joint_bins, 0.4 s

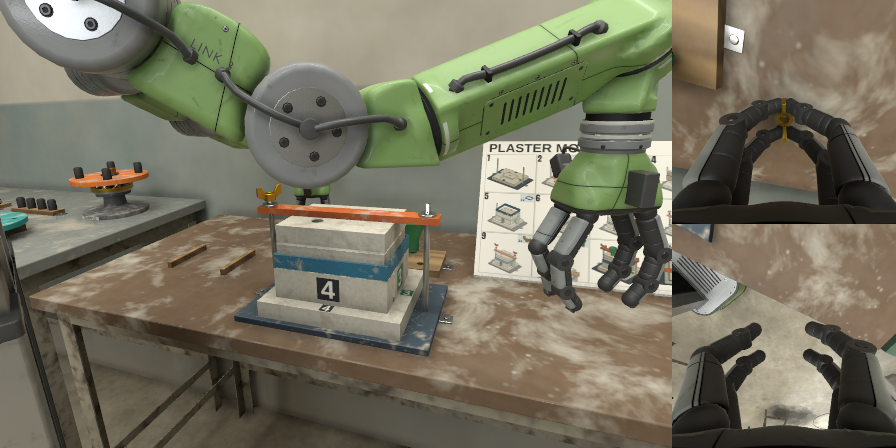R joints 30 -18 63 64 126 140 129, 422 -393 163, 0 0 -100, 84 -55 0, 48, tips 18 -32 147, 18 32 147, -18 31 147, -18 -31 147. L joints 13 11 40 34 32 -102 -26, 553 310 43, 0 0 -100, -71 70 0, 0, tips 19 7 146, 18 -7 146, -18 -6 146, -18 8 146. Torso joints 818. Base. Camera -43 -545 371, 59 75 -29, 78 -62 -4

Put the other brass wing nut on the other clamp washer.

128 128 128 128 128 128 128 98 128 128 128 128 128 128 128 128 128 128 128 128 98 90 175 146 145 92 167 0 128 128 128 128 128 128 128 128 128 128 128 128 128 128 128 128
